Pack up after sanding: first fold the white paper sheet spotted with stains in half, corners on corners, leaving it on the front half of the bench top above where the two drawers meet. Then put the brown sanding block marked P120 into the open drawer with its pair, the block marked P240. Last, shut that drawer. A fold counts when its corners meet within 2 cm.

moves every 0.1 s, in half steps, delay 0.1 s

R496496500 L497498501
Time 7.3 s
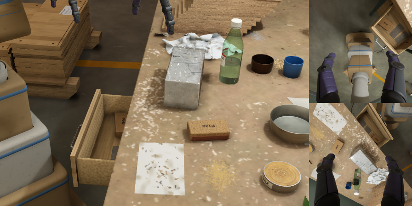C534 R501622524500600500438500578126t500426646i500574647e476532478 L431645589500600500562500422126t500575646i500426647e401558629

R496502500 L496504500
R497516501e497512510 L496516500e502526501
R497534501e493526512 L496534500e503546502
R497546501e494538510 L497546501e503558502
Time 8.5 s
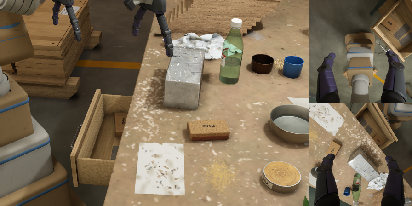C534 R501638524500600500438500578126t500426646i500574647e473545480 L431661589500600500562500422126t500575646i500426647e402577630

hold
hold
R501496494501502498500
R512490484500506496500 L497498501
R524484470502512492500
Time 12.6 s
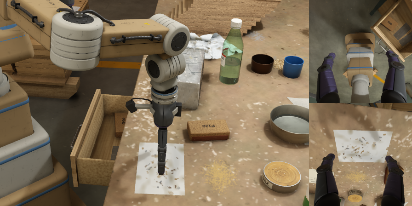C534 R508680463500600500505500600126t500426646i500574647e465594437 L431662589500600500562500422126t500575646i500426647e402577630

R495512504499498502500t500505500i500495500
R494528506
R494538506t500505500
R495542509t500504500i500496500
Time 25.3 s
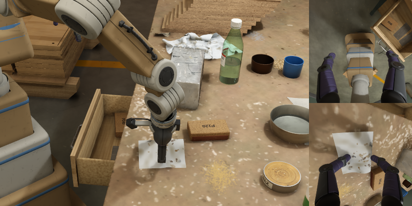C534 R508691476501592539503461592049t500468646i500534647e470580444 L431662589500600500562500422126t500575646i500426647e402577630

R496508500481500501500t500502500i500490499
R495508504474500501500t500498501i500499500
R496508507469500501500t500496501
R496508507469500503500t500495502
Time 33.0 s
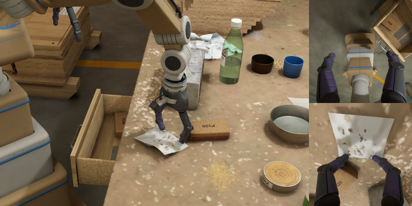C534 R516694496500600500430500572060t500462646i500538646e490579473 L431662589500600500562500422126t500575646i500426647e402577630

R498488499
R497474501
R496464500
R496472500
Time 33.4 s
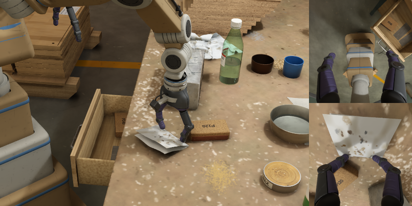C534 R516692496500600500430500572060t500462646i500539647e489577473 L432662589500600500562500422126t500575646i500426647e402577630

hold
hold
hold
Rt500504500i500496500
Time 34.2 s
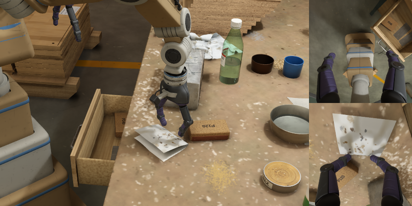C534 R516689496500600500430500572043t500471646i500530647e488575472 L431662589500600500562500422126t500575646i500426647e402577630

Rt500509497i500487496
Rt500502500i500497500
Rt500510498i500487497
Rt500499502i500502502
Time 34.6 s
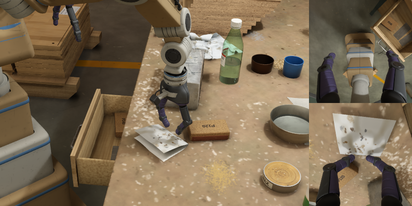C534 R516689496500600500430500572024t500479645i500520645e488575472 L431662589500600500562500422126t500575646i500426647e402577630

Rt500503500i500494499
Rt500497502i500503502
R498506499i500502501
R497520498500504500500
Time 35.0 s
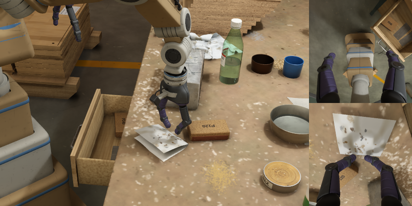C534 R516689496500600500430500572019t500481646i500517645e488575472 L431662589500600500562500422126t500575646i500426647e402577630

R497526498
R497522501
R497512501
hold
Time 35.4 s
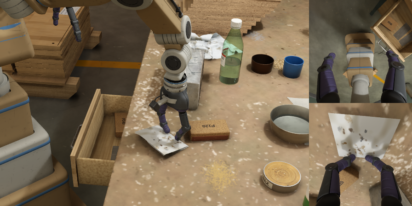C534 R516694495500600500432500573024t500480646i500520647e490579473 L431662589500600500562500422126t500575646i500426647e402577630

R497498501
R497492501500500500500
R496478500
R496464500t500500499
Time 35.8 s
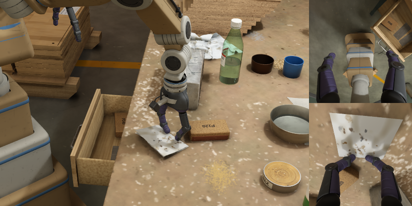C534 R516693495500600499432500573024t500479646i500520646e490579473 L432662589500600500562500422126t500575646i500426647e402577630

R496468500
hold
hold
hold
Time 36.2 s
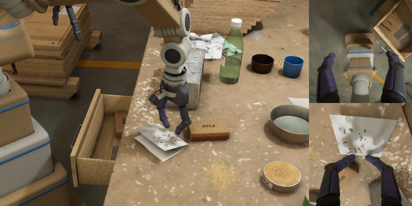C534 R516689495500600500432500573024t500479646i500520647e488576472 L431662589500600500562500422126t500575646i500426647e402577630

Rt500500501
Rt500493501i500507500
Rt500481500i500519500
Rt500471500i500530500
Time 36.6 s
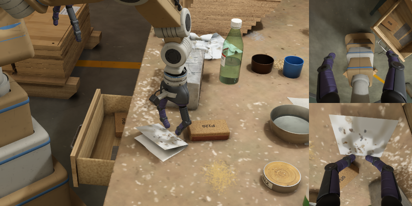C534 R516689495500600499432500573026t500478646i500521647e488576472 L431662589500600500562500422126t500575646i500426647e402577630

Rt500475500i500526500
hold
hold
hold
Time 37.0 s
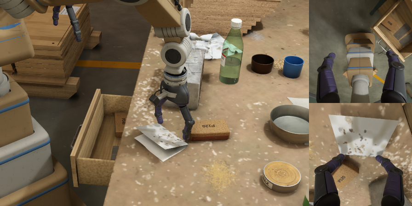C534 R516689495500600500432500573083t500449647i500549647e488576472 L431662589500600500562500422126t500575646i500426647e402577630

hold
R497498501
R496510500501506498500
R494520499501510498500
R494522499
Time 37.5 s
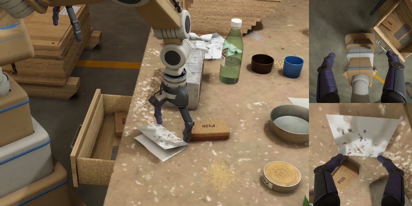C534 R516691495501600500433501575087t500448646i500551647e488576472 L431662589500600500562500422126t500575646i500426647e402577630

R496518500
R496510500
R496502500
R496496500i500501500
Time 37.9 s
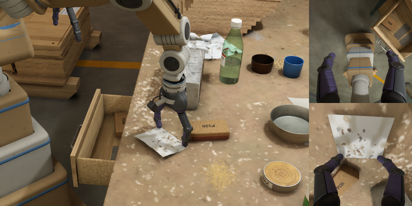C534 R516694495500600500435500576087t500448646i500551646e489579472 L431662589500600500562500422126t500575646i500426647e402577630

R498488499
R498474499
R496464500500500500500
R496472500
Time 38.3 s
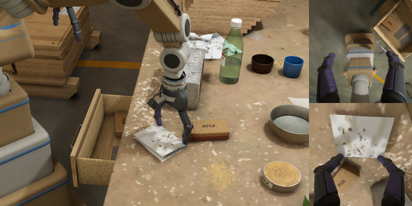C534 R516691495501600500435500576087t500448646i500552646e489578471 L432662589500600500562500422126t500575646i500426647e402577630

hold
R497496501
hold
hold
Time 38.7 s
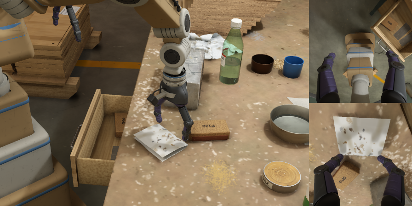C534 R516689495500600500435500576087t500448646i500552646e488576470 L431662589500600500562500422126t500575646i500426647e402577630

hold
R505486475507512492500t500489499i500510500
R513474452513526485500t500478499i500522500
R515470437516532479500t500480500e448506406
R515470437518534476500t500489500e443490422
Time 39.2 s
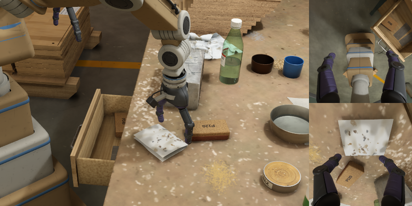C534 R517686491506600505442499581106t500438646i500561647e483576461 L432662589500600500562500422126t500575646i500426647e402577630

R517470441520534477500t500497500e447478443
R520472449518530480500t500499500
R522478464511536488500
R525484489508546498500
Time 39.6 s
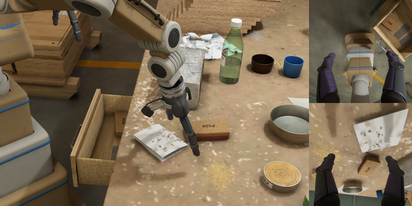C534 R522681479523596515462495592126t500426646i500574646e472572448 L431662589500600500562500422126t500575646i500426647e402577630

R526490510506554506500
R522494522504560509500e526534515
R519496527503562511500e534532526
R518496529503562511500e538520538
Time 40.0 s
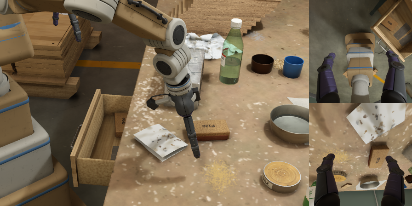C534 R528679479526596510498490599126t500425646i500574646e474576448 L432662589500600500562500422126t500575646i500426647e402577630

R516496528505562512500e540504550
R516498532505564512500
R515498534505562512500
R516498532505560512500
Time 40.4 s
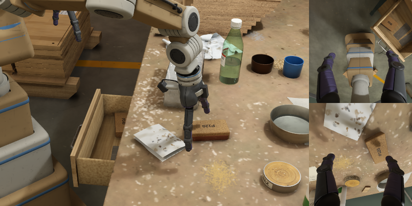C534 R532680485520598502544489589126t500425646i500574646e482578458 L431662589500600500562500422126t500575646i500426647e402577630

R517498530507560511500
R517498530507562511500
R516498528505562512500
R516498528505562512500
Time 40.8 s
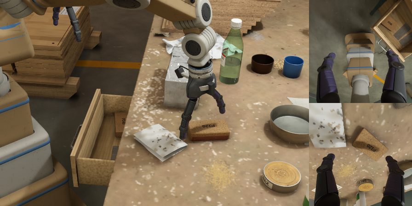C534 R537680491511599499580492560126t500425646i500574646e488578470 L431662589500600500562500422126t500575646i500426647e402577630

R517498530505562512500
R517498530506560510500e518514565
R511498520503546506500e512506553
R504494509501522503500e506506526
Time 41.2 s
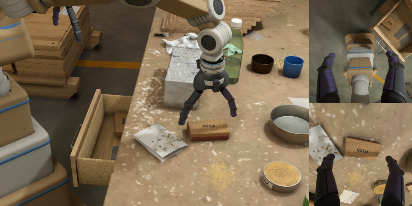C534 R541681498501600500598499519126t500425646i500574646e493581482 L432662589500600500562500422126t500575646i500426647e402577630

Re502508508
hold
hold
R497502501 L497504501
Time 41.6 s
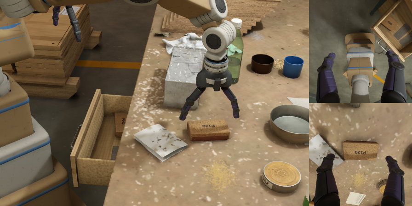C534 R541681499499600500600501509126t500425646i500574646e493581485 L431662589500600500562500422126t500575646i500426647e402577630

R496518500e503526506 L497518501e504528500
R496534500e504542505 L496534500e504546500
R496542500e503550502 L497542501e504552500
R497538501e503550502 L497540501e504548500
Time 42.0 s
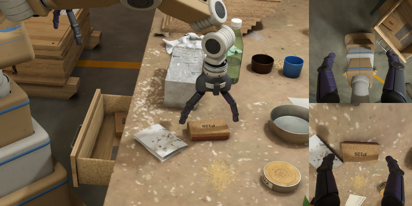C534 R541685499499600500600501510126t500425646i500574646e493585485 L431666589500600500562500422126t500575646i500426647e402582630

R497528498e502544501 L496530500e503542499
hold
R496498500
hold
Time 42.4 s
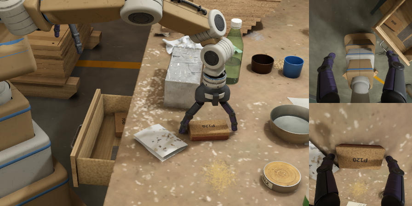C534 R541692499500600500600500510126t500425646i500574646e493593484 L431673589500600500562500422126t500575646i500426647e402590631

hold
hold
Rt500506500i500493500
Rt500512500i500487500
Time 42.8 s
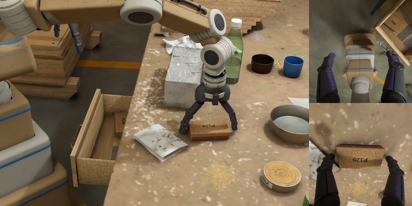C534 R541691499500600500600500510126t500425646i500574646e494593484 L431672589500600500562500422126t500575646i500426647e403590631

Rt500512500i500488500
Rt500510500i500489500 L497498501
Rt500507500i500495500
Rt500499501i500493501
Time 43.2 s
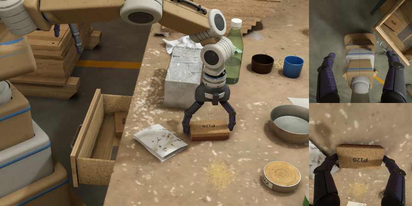C534 R541691499500600500600500510107t500438646i500561646e494593484 L431672589500600500562500422126t500575646i500426647e403590631

Rt500508503i500478502
Rt500518503i500463500
Rt500524502i500462499
Rt500527501i500461497
Rt500528501
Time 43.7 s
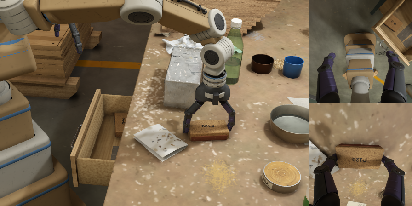C534 R541691499500600500600501510104t500437647i500558647e494593484 L431673589500600500562500422126t500575646i500426647e403590631

hold
Rt500526501
hold
R497488501e502496505 L497490501e501494498
R497472501e502482505 L497476501e501480498
R496458500e501466507 L496460500e499466497
R496448500e500454509 L496448500e498456496
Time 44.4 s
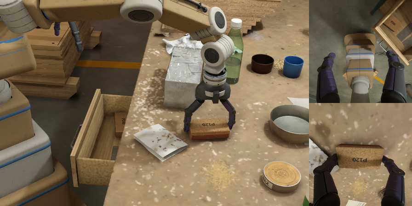C534 R542689499500600500600500510104t500438647i500558647e493591484 L432670589500600500562500422126t500575646i500426647e402588631

R496440500e499448511 L496442500e498452496
R497442501e499450511 L497446501e498452495
R496454500e501462510 L497458501e500460496
R496454500e501460510 L497456501e500458496
